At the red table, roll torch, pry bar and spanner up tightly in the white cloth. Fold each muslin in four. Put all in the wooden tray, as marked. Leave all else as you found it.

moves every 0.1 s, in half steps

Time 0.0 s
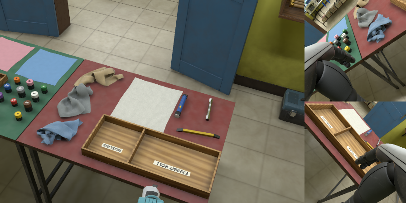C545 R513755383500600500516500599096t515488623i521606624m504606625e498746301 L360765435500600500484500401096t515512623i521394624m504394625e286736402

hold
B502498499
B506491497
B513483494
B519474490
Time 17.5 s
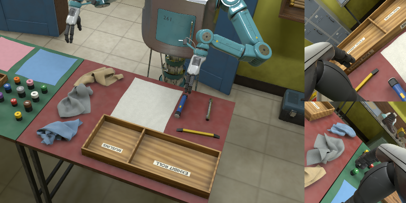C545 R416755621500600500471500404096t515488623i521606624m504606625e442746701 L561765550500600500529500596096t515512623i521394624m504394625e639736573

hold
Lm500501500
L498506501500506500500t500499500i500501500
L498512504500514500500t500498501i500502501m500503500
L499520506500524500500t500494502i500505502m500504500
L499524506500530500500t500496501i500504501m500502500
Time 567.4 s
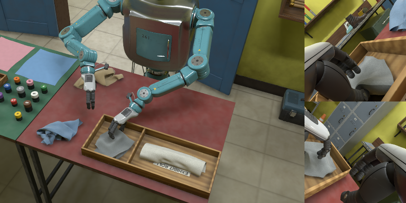C545 R449783526503594466508466406036t515522625i521572626m504572625e409763626 L477806502473592470561540568036t515478624i521427625m504426625e569747557

L502502499493500508500t500493499i500505499m500503499
L502504499492500506500t500498500i500504500m500504500
L500502500492500506500t500497500i500503500m500501500
L501502502492500506500t500501501i500500501m500501501
L501502502t500497500i500504500m500504500
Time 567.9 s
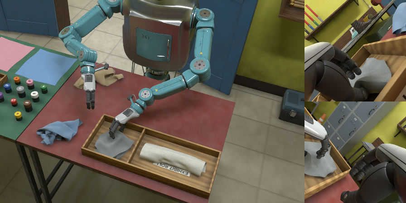C545 R449783526503594466508466406036t515522625i521572626m504572625e409763626 L478807502468588464559548565029t515474624i521431626m504429625e572752558

L503504503497500503500t500496500i500505500
L503502503t500495500i500506500m500506500
L504504505i500505500m500505500
L504502505t500497500i500505500m500505500
L504502505t500496500i500506500m500505500
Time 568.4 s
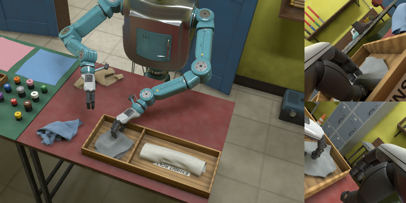C545 R449783526503594466508466406036t515522625i521572626m504572625e409763626 L478807503468587464558549565016t516469624i521439626m504437625e574754559

L504502505t500496500i500505500m500505500
L503502503t499496500i500506500m500505500
Lt499496500i500506500m500505500
L501500502t500495500i500506500m500505500
Lt500495500i500507499m500505500
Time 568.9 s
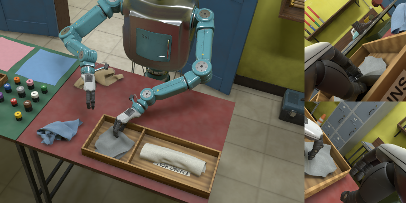C545 R449783526503594466508466406036t515522625i521572626m504572625e409763626 L479808504468587464558549565002t515463625i521447626m504445626e575754559

Lt500494500i500507499m500506500
Lt500494499m500506499
Lt500497499m500507499
Lt500490497i499506498m501503498
Lt501483495i498510496m501505497
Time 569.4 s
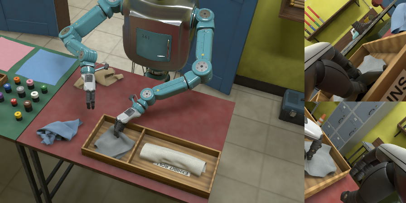C545 R449783526503594466508466406036t515522625i521572626m504572625e409763626 L479808504468587464558549565001t515465626i522449626m504448626e575755559

Lt502476492i498514494m501506496
Lt502476491i498516493m500508496
hold
hold
L500500500503498500500
Li496516493
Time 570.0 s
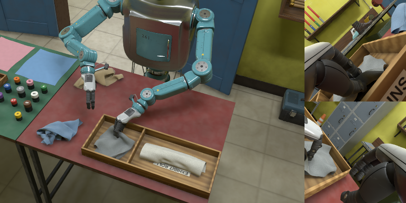C545 R449783526503594466508466406036t515522625i521572626m504572625e409763626 L479808504468588464558548566000t516463625i523448626m503448626e575754559

hold
hold
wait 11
R498500501 L499492498
R498500504500498500500 L497484497502498499500
R497500505500496500500 L499476496500496497500
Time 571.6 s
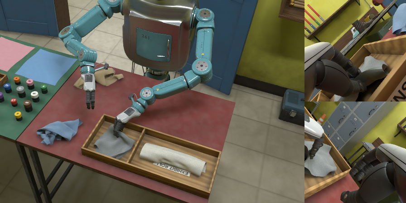C545 R448783526503594466509466406036t515522625i521572626m504572625e409763627 L479806503468588464558548566000t515463625i522448626m503448626e574753558

R497500505500494500500 L497474497502496496500
R498500507500494500500 L499470496503496497500
R498500507500494500500 L497468497503496497500
R496500508500494500500 L499466496503496497500e494464492
R495498507500494500500 L497468497503496497500
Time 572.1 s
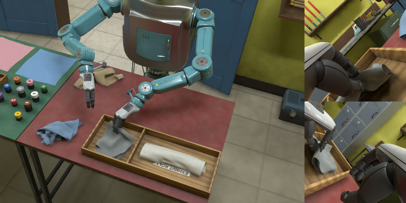C545 R448783528505594466514466407036t515522625i521572626m504572625e407762629 L479798503472589465556545569000t515463625i522448626m503448626e573746557

R496500508500494500500 L499466498505494496500
R496500508500492500500 L500464500505494496500
R496500511499490498500 L500458500506494495500
R494498512497490500500 L500458503508492494500
R496500511497490500500 L498456504509490492500
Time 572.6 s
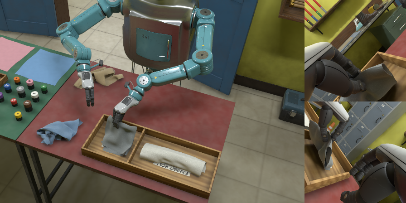C545 R447783531508594466521465409036t515522625i521572626m504572625e404761632 L479788503477592468554539575000t515463625i522448626m503448626e572737555

R494500512497490500500 L501454504509488492500
R494502512499490498500 L503452503509488495500e487458500
R496500514499490498500 L501454504509490495500e488458502
R496500514499488498500 L502456506508490494500
R496502514500488500500 L503458507509488492500
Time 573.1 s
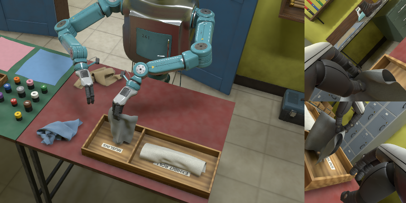C545 R446783534512593465529463412036t515522625i521572626m504572625e401760636 L479777504485595474548530583000t515463625i522448626m503448626e569727556

R493502511497490500500 L504464512511488494500
R495500509496490498500 L507470518512490496500
R495500509496488498500 L508476522513490494500
R495500509496488498500 L507480525512488493500
R495502509496488498500 L509482527512488493500
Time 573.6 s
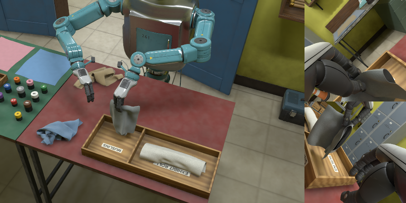C545 R444783537516592463538460417036t515522625i521572626m504572625e399758640 L481769509493598483540518590000t515463625i522448626m503448626e566721556

R496502508499490498500 L509482527513488494500
R498500507499492498500 L508486522512490496500
R497498505497494500500 L505490516507494497500
R497500503497496500500 L503494510
R498500501 L501498504502500499500
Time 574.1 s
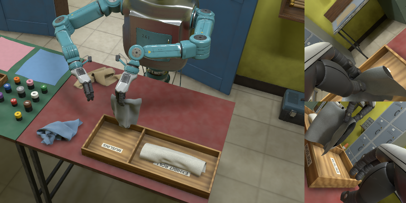C545 R443783538520591462543458420036t515522625i521572626m504572625e398757642 L483766515497600491534510594000t515463625i522448626m503448626e566718557

hold
hold
hold
hold
hold
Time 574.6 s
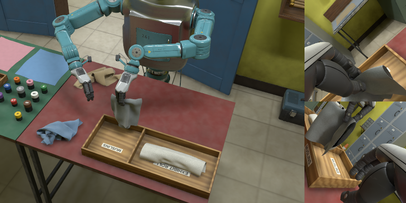C545 R443783538520590462543457420036t515522625i521572626m504572625e398757642 L483766515497600491534509594000t515463625i522448626m503448626e565718557

hold
hold
hold
hold
hold
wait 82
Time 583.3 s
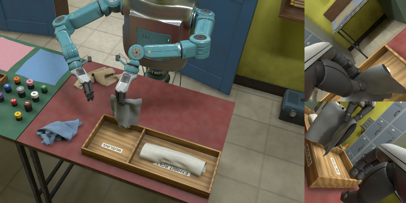C545 R443783538520591462543457420036t515522625i521572626m504572625e398757642 L483766515497600491534509594000t515463625i522448626m503448626e565718557

L508500507
L517500515503498500500e519492498
L525502521504498499500e524486498
L530504525506500498500e529490497
L533502528506500498500
